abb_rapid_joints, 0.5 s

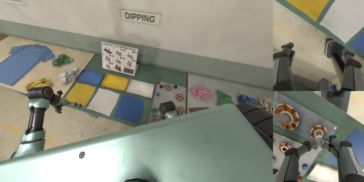R joints -31 0 118 0 -87 -91, 246 -237 110, 0 0 -100, -1 100 0, 17, tips 0 -17 145, 12 17 147, -12 16 146. L joints 4 35 102 36 -103 97, 430 402 233, 0 0 -100, 0 -100 0, 126, tips 0 75 145, 12 -74 147, -12 -74 147. Torso joints 930. Base. Camera 115 -14 874, 47 -11 -88, -23 -97 0
T_ROB_R: MoveAbsJ [-31.1,0.2,118.3,0.5,-86.9,-90.6], vmax, fine, tool0;
T_ROB_R: g_MoveTo 17.0;
T_ROB_R: Set_thumb [0.0,-17.1,145.0];
T_ROB_R: Set_index [11.5,17.5,146.6];
T_ROB_R: Set_middle [-11.5,16.4,146.4];
T_ROB_L: MoveAbsJ [3.6,34.9,101.9,35.9,-103.4,96.9], vmax, fine, tool0;
T_ROB_L: g_MoveTo 126.1;
T_ROB_L: Set_thumb [0.0,75.1,145.5];
T_ROB_L: Set_index [11.5,-74.1,146.5];
T_ROB_L: Set_middle [-11.5,-74.1,146.5];
Set_torso [930.0];
Set_base [0.0,0.0,0.0];

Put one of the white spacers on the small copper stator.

T_ROB_R: MoveAbsJ [-30.6,0.0,115.4,0.2,-84.4,-90.7], vmax, fine, tool0;
T_ROB_R: g_MoveTo 2.1;
T_ROB_R: Set_thumb [0.0,-8.0,141.9];
T_ROB_R: Set_index [11.5,9.1,144.0];
T_ROB_R: Set_middle [-11.5,9.3,144.0];
Set_base [0.0,0.1,0.0];
